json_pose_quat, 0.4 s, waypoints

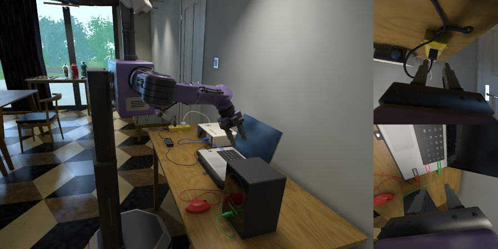R 413 -453 235, 38 -23 -90, 91 -8 40, 45. L 385 365 99, 80 -11 -59, 13 99 0, 37. Base. Camera -166 -1139 585, 41 86 -31, 91 -42 3
{"right": {"position": [0.413, -0.453, 0.235], "rotation": [0.215, 0.732, 0.643, 0.068], "gripper": 0.045}, "left": {"position": [0.385, 0.365, 0.099], "rotation": [0.454, 0.058, 0.888, -0.032], "gripper": 0.037}, "base": [0.000, 0.000, 0.000]}

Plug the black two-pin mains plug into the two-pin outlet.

{"right": {"position": [0.414, -0.454, 0.235], "rotation": [0.212, 0.733, 0.643, 0.068]}, "left": {"position": [0.346, 0.400, 0.145], "rotation": [0.459, 0.056, 0.886, -0.028]}, "base": [0.000, 0.000, 0.001]}
